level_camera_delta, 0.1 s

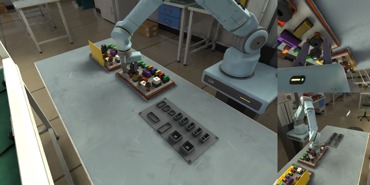R -90 466 724, -1 100 0, -97 -1 -23, 41. Base. Camera 533, -4 65 76, 100 6 0

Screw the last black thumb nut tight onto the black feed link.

R504500492500446500500 B500500500
